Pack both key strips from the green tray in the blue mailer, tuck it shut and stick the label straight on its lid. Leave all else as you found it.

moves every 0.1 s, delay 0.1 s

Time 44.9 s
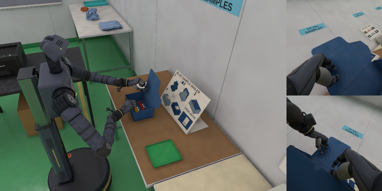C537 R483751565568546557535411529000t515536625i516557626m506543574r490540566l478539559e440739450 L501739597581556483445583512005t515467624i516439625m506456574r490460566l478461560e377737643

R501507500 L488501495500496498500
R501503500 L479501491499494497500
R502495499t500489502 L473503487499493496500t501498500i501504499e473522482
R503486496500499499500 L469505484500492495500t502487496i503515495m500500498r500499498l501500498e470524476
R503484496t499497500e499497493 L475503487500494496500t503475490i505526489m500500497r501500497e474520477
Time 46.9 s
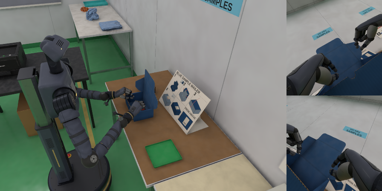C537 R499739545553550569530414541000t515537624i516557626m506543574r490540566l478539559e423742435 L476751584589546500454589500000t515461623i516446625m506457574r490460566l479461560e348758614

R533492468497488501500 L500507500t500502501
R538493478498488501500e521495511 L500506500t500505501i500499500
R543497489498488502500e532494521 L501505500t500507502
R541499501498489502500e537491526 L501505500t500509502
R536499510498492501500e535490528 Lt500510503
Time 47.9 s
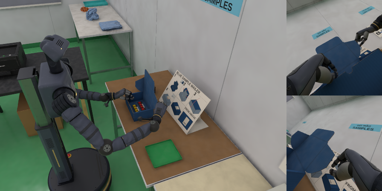C537 R529736541528556578519417553000t515537624i516557626m506543574r490540566l478539559e445736452 L476752584589546500454589499000t515457623i516443626m506456575r490460566l479461560e347758614

Lt500516503
Lt500517503
hold
Lt500517503
hold
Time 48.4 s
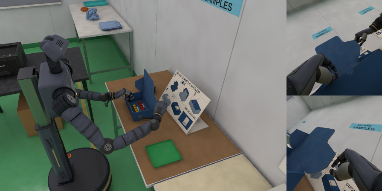C537 R529736542529556578519417553000t515537624i516557626m506543574r490540566l478539559e446736453 L475752584589546500454589500000t515460624i516443626m506456575r490460566l479461560e347758614

Lt500517503
R502501501
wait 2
Lt501515501
hold
R501501501
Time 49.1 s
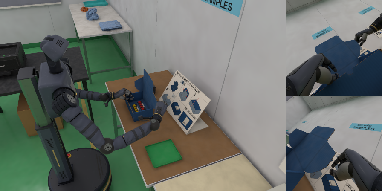C537 R529736542529556578519417553000t515537624i516557626m506543574r490540566l478539559e446736454 L475752584589546500454589499000t515462625i516443626m506456575r490460566l479461560e347758614

R498501500 L502506500
R494501500 L502505500
R490501500500501500500 L502504500t499517503
R486502499500502500500 L502504501
R482502498500502500500
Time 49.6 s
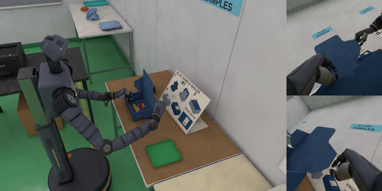C537 R526736542529556577519417553000t515537624i516557626m506543574r490540566l478539559e444737451 L475751584588547500453588499000t515464624i516443626m506456575r490460566l479461560e348758614

R480502499500502500500t500499500i500501500 Lt499512501
R479503500500502500500 Lt500510501
R477503504500502500500i500502500 Lt500509501
R475504507500504500500t500499500i500502500 Lt500508501
R474504510500506500500t500498500i500503500
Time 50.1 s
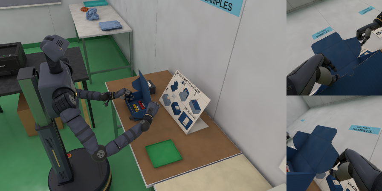C537 R515737541533556576522417551000t515536624i516557625m506543574r490540566l478539559e436739442 L475751584589546500454589500002t515467625i516443626m506456575r490460566l479461560e348758614

R474503514499508500500i500503500 Lt499507501
R476501519499508500500i500504500 Lt499507501
R480500523500508500500i499503500 Lt499507501
R485501524501508500500 L502504501t499506501
R492503525500507500500i499503501
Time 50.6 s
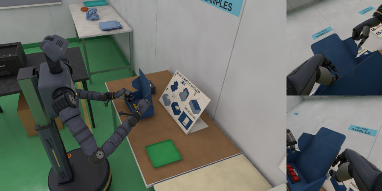C537 R502737550545556570530417547002t515534624i516560625m506543574r490540566l478539559e440728434 L475751584589546500454589500001t515465625i516443626m506456575r490460566l479461560e348758614

R497504527499505500500t500499500 Lt500506501
R502503527499504500500 Lt500506501
R507502525500503500500t500499500i500502500
R511502522500502500500 Lt500506501
R513502518499502500500t500499500
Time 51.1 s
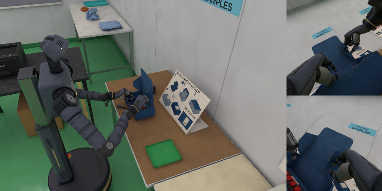C537 R502739562551555566534417544004t515533624i515561625m506543574r490540566l478539559e447728443 L476751584589546500454589499000t515463624i516443626m506456575r490460566l479461560e348758614

R514502515500502500500
R514502512i499503501e507500514
R513502509e507499511
R512501506e504500509
R509501504e502501506
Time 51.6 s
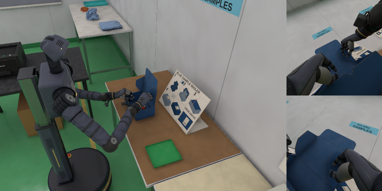C537 R509740570552556565535417543005t515532624i515561625m506543574r490540566l478539559e451729452 L476751584589546500454589500000t515462624i516443626m506456575r490460566l479461560e348759614

R506501502e501501504 Lt501507502
Re500501502
R499501500500501500500t500502500i500498500
R495501499500503500500t501505499i501495499m500500499
R489500496500504500500t501509497i502490497m500500497r500500497l501500498
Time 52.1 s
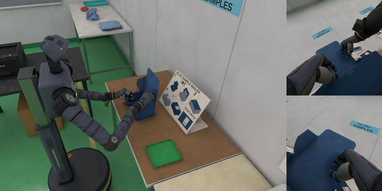C537 R511740571552555565535417543004t515533624i515562626m506543574r490540566l478539559e452729453 L476751584589546500454589500000t515463625i516443626m506456575r490460566l479461560e348758614

R480496494500506499500t501514495i502486495m500500497 Lt501506501
R473490492501508498500t501513495i502488495m500500497r500500497l501500497
R470480492501508499500t501508498i501494498m500500497r500500497l501500497 Lt501506500
R474470494501509499500t500499501i500502501m500500497r500500497
R485461499501509498500t499494503i499507503m500500504r500500504l500500504e509493507
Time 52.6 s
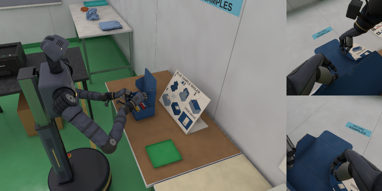C537 R500735567561554558538416538000t516541622i517552623m506543570r490540562l479539556e449730449 L476751584589546500454589500000t515463625i516443626m506456575r490460566l479461560e348758614

R494455503501509498500t500497501i500503501m500500504r500500504l499500503e515490515
R500451506501509499500t500497501i499503501m500500504r500500504l500500503e517489521
R503450507501509499500t500504499i500497499l500500501e518488526
R506452508501509498500t501510497i501491497m500500498r500501498l500500499e518486529
R511455509501509498500t501516494i502486494m500500497r500500497l501500497e517485530 Lt500508502
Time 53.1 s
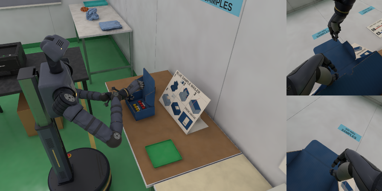C537 R497710568572551548542414529000t515538624i516556625m506543574r490540566l479539559e457725458 L476751584589546500454589500000t515462624i516443626m506456575r490460566l479461560e348758614

R520459510501509498500t499496502i499503502m500500501r500500501l500500501e515484531
R527467512501509498500t500497501i500503501m500500502r500500502l500500502e513484530
R531479513501509498500t500495501i499504501m500500503e509488528
R532491512501509498500m500500501e504495525
R528503510501507499500t500499501i500501501e501499519
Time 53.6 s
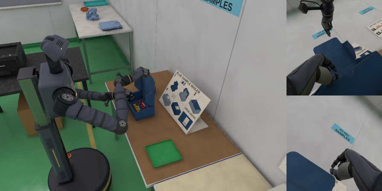C537 R508690573581547535543412520000t515539624i516556625m506543574r491540566l479539559e464717474 L476751584589546500454589499000t515463624i516443626m506456575r490460566l479461560e348759614

R521512508501505499500e499502512
R512514505501503499500
R505512502
R502509501
R501506500t500498500 Lt500507502
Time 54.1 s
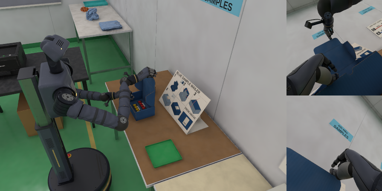C537 R518694576584545529543411515000t515539624i516557626m507543574r490540566l479539559e464718481 L476751584589546500454589500000t515463624i516443626m506456575r490460566l479461560e348758614

hold
Rt500495501
Rt500493501
Rt500492502
R500503501t500491502 Lt501506500
R499503502500499500500t499491502
R497504503500497500500t500491502 Lt501506500
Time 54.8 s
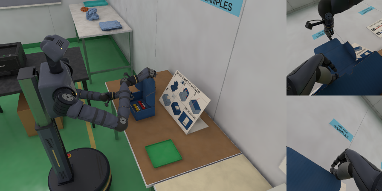C537 R518695576584545529543411515000t515541623i516557626m507543574r490540566l479539559e464719480 L476751584589546500454589500000t515462624i516443626m506456575r490460566l479461560e348758614

R494505504499496500500t500490502 Lt500507501
R491505504499495500500
R488505502500496500500t501490502 Lt500508502
R485506499501497499500 Lt500509502
R484508496501496497500t502489503
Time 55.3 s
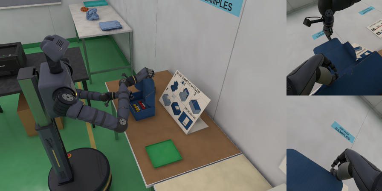C537 R514695577582545535541411517000t513540623i516557626m507543574r490540566l479539559e463719478 L476751584589546500454589500000t515462624i516443626m506456575r490460566l479461560e348758614

R484509494502495496500t503488503e496506482
R484512494503493495500t503487503
R485515495503491494500t503485504 Lt501508502
R486520496504489493500t503484504
R489526497505489493500t503481504
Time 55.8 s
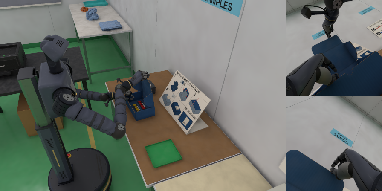C537 R504696574582535546530406517000t515544622i516557626m507543574r490540566l479539559e460723469 L476751584589546500454589500000t515463624i516443626m506456575r490460566l479461560e348758614

R494532500504490494500t503477505
R500537503503493496500t503473506 L501504500500500500500
R506535505502496497500t503476504e491512497
R507529505t502484501i500501499e495507501
R509524504500500500500t500491500 Lt501507501
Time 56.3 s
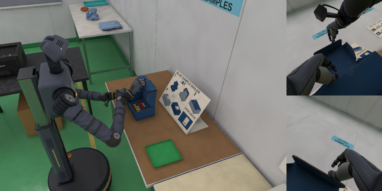C537 R501709574577522560518402513007t517527626i516557626m507543574r490540566l479539559e454730461 L476751584589546500454589500000t515463625i516443626m506456575r490460566l479461560e348759614

R511520505499502502500t499493500i499504500
R510514505497505505500t498496500
R506508503495508508500t497494499i499505500
R503503501494511510500t496495499
R503499500493512511500t496490499i500507500
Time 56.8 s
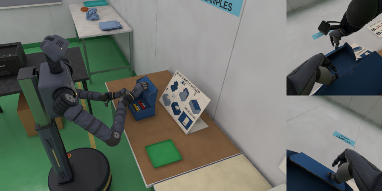C537 R505717575579529553525404515012t518525625i516561625m507543574r490540566l479539559e453733465 L476751584589546500454589500000t515462624i516443626m506456575r490460566l479461560e348759614

R503498501492511512500t496491500
R502498501492509513500t496488499i499509500e507493517
R502498500493506514500t496489500 Lt500509501
R502499500493503515500t497488499i499508500
R501499501492501516500t498490500i500506500 Lt500509502
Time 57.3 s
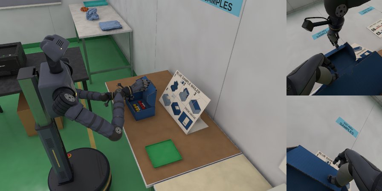C537 R506717575577554533550416521026t514516624i515571625m507543574r490540566l479539559e455731474 L476751584589546500454589500000t515462624i516443626m506456575r490460566l479461560e348758614

R501500501492500517500t499489499i500508500
R500501501493500517500t500492500e510486509
R500503500493500517500t501492500i500506500
R500504500493500517500t501496500
R499506500493500516500t501503501i500497500
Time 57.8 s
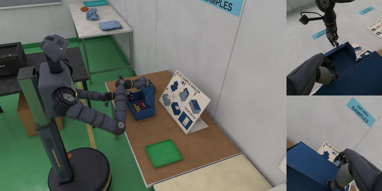C537 R505718574556580523574440531044t513504623i515582625m507543574r490540566l479539559e460724479 L476751584589546500454589500000t515463625i516443626m506456575r490460566l479461560e348758614

R496507499494500513500t501503501i500498500
R494508497495500510500t502509501i501492500m500500499r500500499l500500499
R493510497497500507500t502509501i501491500m500500497r500500498l500500498
R494508498t502510500i501490499r500500497
R496506498500500501500t502510500i501489499m500500497l501501498
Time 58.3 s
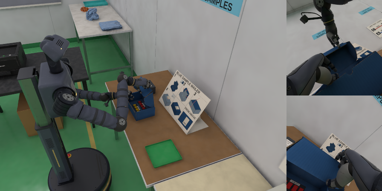C537 R501722573536592515585461536041t514506624i515581625m507543573r491540565l478539558e462722483 L476751584589546500454589500000t515463625i516443626m506456575r490460566l479461560e348758614

R498504499500500501500t502511500i501488499m500500497r499501498l501501498
R499503500t501513500i501487499r499501498l500501498 Lt501508501
Rt501514499i501486498m500501498r500501498l500500498
Rt501515499i501484498m500501498r500501498l500500498
Rt502516499i502483498
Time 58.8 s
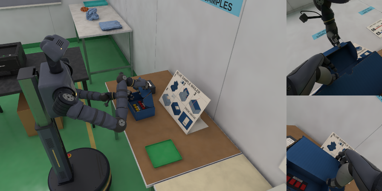C537 R500723572535593515585462536040t514507625i515580625m507544568r490542560l479540554e461723483 L476751584589546500454589500000t515462624i516443626m506456575r490460566l479461560e348758614

Rt502518499i502482498m500500498r500500499 L501502500
L501498500
R500503501500500499500t502520498i502480497r500500498l500501499 L499492500
R497504500501500497500t502521497i502480496m500500499 L497483502t500506501
R493506498502500495500t501519496i502481495r500501498l500501499e497506490 L492479507499499500500t499499500
R489509496504500491500m500500498l500500499e494510485 L481484514497499502500t499494499
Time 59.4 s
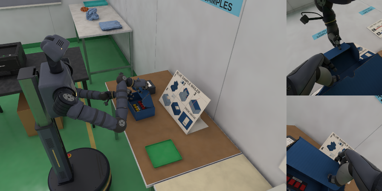C537 R500724572536592515585461536019t516522624i516567624m507544566r490542558l478541553e461724482 L475747585589546500454589500005t516470626i516443626m506456575r490460566l479461560e348758616

R486511495505500488500t500505499i500493499m500500499 L472489522496499503500i500499500
R484513494506500486500t500497500i500502500m500500501r500499500l500500501 L467493528495498503500t500496499
R484514494506499486500t500497501r500499501l500500501 L469496531494498503500t500501500i499496500e466480520
R485516494506499487500i500501500 L481497533494498503500t500502500e476479522
R487516495506500487500t500499501i500498500 L496498536495497504500t500505500i499494500e491481523
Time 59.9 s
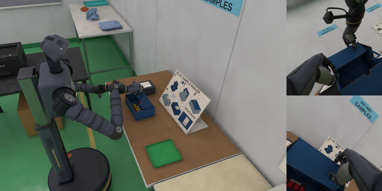C537 R492729569557578524572438531015t515525623i516567624m507544566r490541558l478541553e454733472 L459742599586551498449586490002t515465625i516441625m506456575r490460566l479461560e332746631

R488517495505500487500 L512500539495497504500e506485524
R489518496505500489500t500501501i500502501m500499508r500499508l501498506 L522501541495498504500t500504500i499495500e517487524
R490518496504500491500t500505500i500497500m500499506r500499506l501498505 L525501540495498503500t500503500i500497500m500500499e520487522
R491517496503500492500m500500502r500500502l501500501 L523501535495498503500
R491515496503499494500t501504499i501492498m500500497r500500497 L516500525497498502500
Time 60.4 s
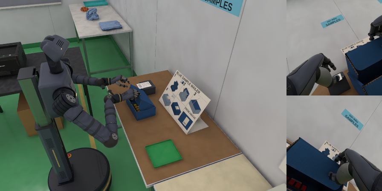C537 R486737566572563530558422525015t515527624i515570625m507543572r490540564l479539558e446740465 L468742620583556497444580480010t515471625i515435625m506456575r490460566l479461560e339739644

R492514497t500503500i500494499m500500497l501500498 L508500514498498501500
R494513497500500500500t500502500i500495500m500500497r500500497l500500498 L503500506499499501500
R495511498499500502500t500501500i500497500m500501499r499501498
R497509499499500503500r499501500
R499506499499500502500i501497499m500500502r500500502l500500501
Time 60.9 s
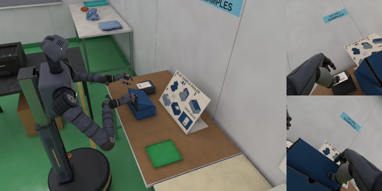C537 R483743565573561531556421524017t515525624i515571626m507544568r490541560l479540555e443742463 L471742626582558496443579476011t515471625i515435625m506456574r490460566l479461560e341737645

Rt501502499l501500502
R500501500t500502500i500497500m500500503r500500502
Ri500496500r500500502l500500502
Rt500505499i501492498r500500501l500500501
Ri501494499m500500499r500500499l500500499
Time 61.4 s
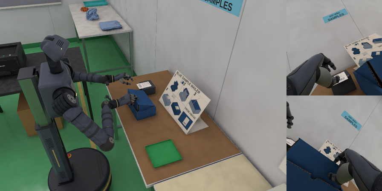C537 R482744564572563530558422525019t515524625i515572626m507544571r490541563l479540557e443742463 L471742626582558496443579476011t515471625i515435625m506456574r490460566l479461560e341737645

Rt501504499i501495499
L500500499
hold
Ri500494499m500500499
Rt500505499r500500499
Rm500500499l500500499
Rt500504499i501495499 L500501500
R501500500499499501500t500501500i500498500 L502504501501500499500
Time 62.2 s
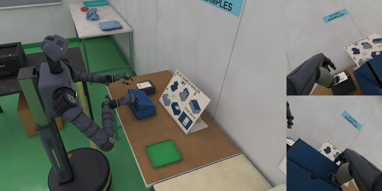C537 R482744564572563530558422525018t515524624i515571625m507544569r490541561l478540556e443742463 L471742626581558496443579476011t515471625i515435625m506456574r490460566l479461560e341737645

R501500499498498503500t500499500i500501500r500500501l500500501 L505508502501500497500
R501500498497496506500t500499500e508491494 L510515504502500494500
R501500498496494509500 L514521506503500491500
R501500498495493509500t500499500i500501500 L515524506504500492500
R501500498496493509500t500498500 L514524506503500494500
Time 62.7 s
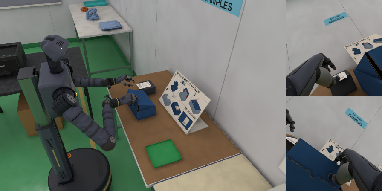C537 R482744564564570531563429532020t515523624i515574626m507544569r490541562l478540556e446739461 L475747628586550498451584479011t515471625i515435625m506456574r490460566l479461560e343751629

R500501497496493509500t500496500i500502500 L514521506502500495500
R499504497495492508500 L515515505502500496500
R499506497495491507500 L515508505
R498509496496492507500i501500500 L513503506500500499500
R497510496497493505500i501499500 L510500505
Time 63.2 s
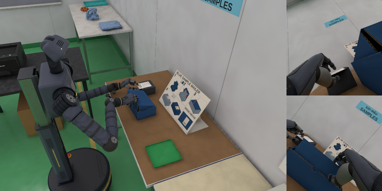C537 R481746563548582533567442547026t515519624i514578626m507544569r490541562l478540556e450733455 L483757631590543500458589483011t515471625i515435625m506456574r490460566l479461560e357763599

R497511497497495504500 L507499503
R497511498t500499500 L504500501t500494500i500504500
R497511499498500502500e500499499 L502500501
R498511500498500502500 Lt500494500i500505500
R499510500498500502500i500497499 Lt500495500i500505500
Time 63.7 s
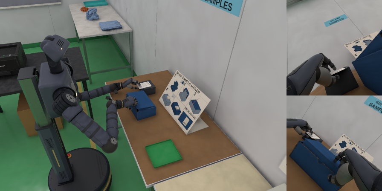C537 R479752561540586532567449554027t515519624i515579626m507544569r490541562l478540556e450730451 L487757632590543500458589483005t515467625i515437626m506456574r490460566l479461560e361762600

R498511499498500502500i500497499 Lt500495500i500505500
R499510500499500502500 Lt500495500i501505500
R500509500i500496500 Lt500495500i501505500
R500507500 Lt500496500i501505500
R500507500499500501500 Lt500496499i500504499
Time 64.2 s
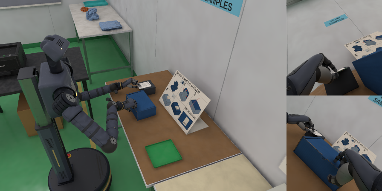C537 R479757561537588530568452555027t515518624i514578625m507544569r490541562l478540556e449731451 L487757632590543500458589483000t515460625i516444626m506456574r490460566l479461560e361762600

Lt501492497i501509496m500500498r500499498l500500498
R501504500 Lt502487495i502513494m500500497r500500497
R501502500i502494500 Lm500500497r500500497l501500497
R501499500 Lt501490496m500500497r500500497
R501498500 Lm500500497r500500497l501499498
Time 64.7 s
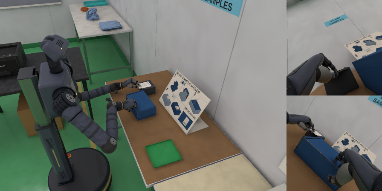C537 R478757561537588530568452555028t515518624i514579625m507544569r490541562l478540556e449732451 L487757632591542500458589483000t515457624i516445625m506456571r490460563l479461557e361762600

R500496500i501494500 Lm500500497r500500497l500500498
R500493500 Lm500500497r500500497l500500498
R501490500500499500500i500499500m499500506r500500504l501499503
R503486498501497499500i499502500 Lm500500497r500499497l500499498
R507484495501494499500i499503500r500500502
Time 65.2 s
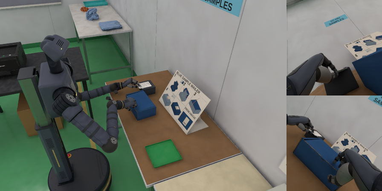C537 R479754561536588530568453556024t515518624i516573625m506544570r490541563l478540557e450730451 L487757632591542500458589483000t515457624i516446625m506456567r491460559l479460554e361762599

R511483491502490498500m500500501r500500501l500500501e507476478 Lm500500497l500499498
R512483490502489498500 Lm500499498r499499499
R509488492502491498500
R506492495502494499500
Lm500500499r500498499l500499499
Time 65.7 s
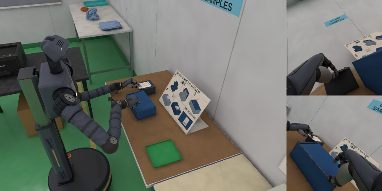C537 R483746557534586538557449565026t515518624i515575625m506544574r490540566l479539559e453720442 L487757632591542500458589483000t515457624i516446625m506455563r490459557l478459552e361762600

R501499499500499500500
hold
hold
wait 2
R499500500
hold
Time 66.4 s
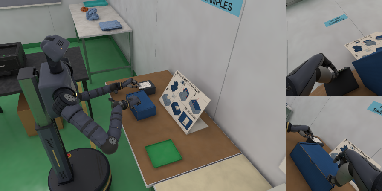C537 R484745556533586540555449566026t515518624i515575625m506544574r490540566l479539559e452718440 L487757632591542500458589483000t515457624i516446625m506455563r490457556l478458551e361762600

hold
L499499500
L497497499
L493494497
L488490495
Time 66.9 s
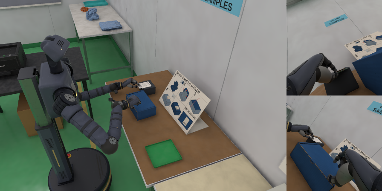C537 R484745556533586539555449566026t515518624i515575625m506544574r490540566l479539559e452718440 L487756632590543500458589483000t515457624i516446625m506455563r490457556l478458551e360762601

L483485494
Rt500501500 L484481494
R500499500t501505500i501495500m500500499r500500499l500500499 L486475494
R501498500t500501500i500498500m501500500r500499500l501500500 L488470493
R500496501500499500500t500504500i500496500m500500499r499500500 L490468489
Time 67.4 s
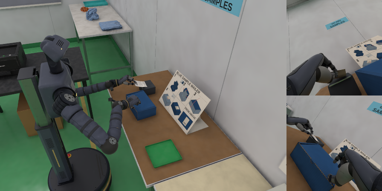C537 R484744556533586540555449566022t515521624i516573625m506543574r490540565l478539559e452718440 L479746629590543500458589483000t515457624i516446625m506455562r490457556l478458551e349760611

R499494500500498500500t501500500i499500500m500500501r500500501l500500501 L492471482499500499500
R500493499500498500500t500499500 L497478471499499499500
R501493499500498500500t500501500i500499500 L502484461499499499500e510494511
R501494499500498500500t500501500i500499500 L504489455499499499500
R500494500500498500500t500502500i500498500 L505491454499498499500
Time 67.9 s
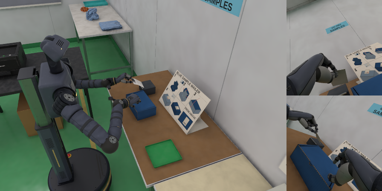C537 R484741556532586541553449568021t515522624i515572625m506543575r490540566l478539560e453715439 L477733614591542500459589481000t515457624i516446625m506455562r490457556l478458551e346750630

R501494501500497500500t500504499i500496499m500500499r500500499l500500499 L508494455498498500500
R504495501500497500500t500503500i500497500m500501500 L512497456498498500500e524515472
R509499503501496500500t500502500m500500499 L515500457498498499500e525514467
R514501504501495500500t500506499i501494499m500500498r500500498l501500498 L517502458
R516503505500495500500t500499500i500500501m500500501r500500501l501500501 L516501461499499499500
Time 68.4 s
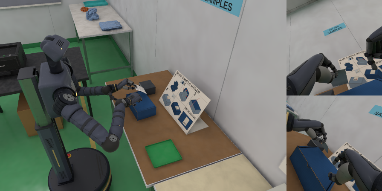C537 R487739557529585543548448571016t515525624i515569625m506544574r490540565l478539559e455712438 L483731589591541503461589476000t515457624i516446625m506455562r490457556l478458551e358758616

R517503506500494500500t500503500i500497500m499500500r499500500l501500500 L515501464498498499500e522506473
R518503506500494500500t499500501i499499501m500500501r500500501l500500501 L511501473e521500490
R519503506501494499500t500501500i500497499 L507501483e516497501
R518504507501494500500t501506499i501492498m500500499r500500499l500500499 L503501493e508498503
R517503506500494500500t500504500i500495500m500500501r500500501l500500501 Le503499502
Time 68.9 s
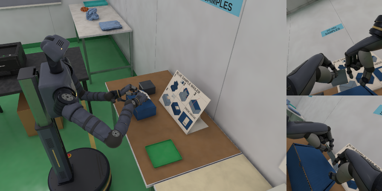C537 R497741561524585547539447575011t515528624i515565625m506543574r490540566l479539559e459707441 L489732574592540504462589474000t515457624i516446625m506455562r490457556l478458551e369760605

R517502505500495500500i500498501r500500501l500500501
R517503506500495500500t500502501i500499501
R517504506500494500500t500502499i500497499m500501500r500500499 L500500500
R516503505500495500500t500508498i501492498m500500497r500500498l500501498
R513501503500497500500t500501500i500501500m499500500r499500500l501500500 Lt503490496
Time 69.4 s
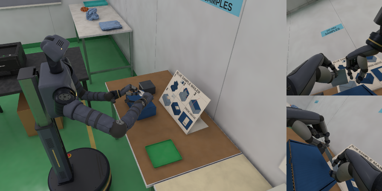C537 R506743564519585549531447579002t515534624i516559625m506544574r490540566l479539560e465695447 L489732574592540504462589474000t515457624i516446625m506455562r490457556l478458551e370760606

R508501502500498499500i500503501m500500501r500500501
Ri499504501l500500501
R500500500500499500500
hold
hold
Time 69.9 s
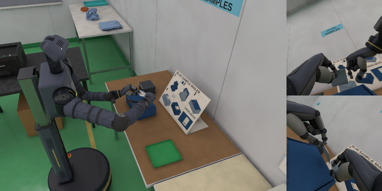C537 R509743565518585550528447580002t515534624i516560625m506544574r490540566l478539560e468688452 L489732574592540504462589474000t515457623i516447625m506455562r490457556l478458551e370760606

hold
hold
L499502499499500499500
L498505499498499499500
L497509499497499499500e496501499
L496511498496499498500e496500502
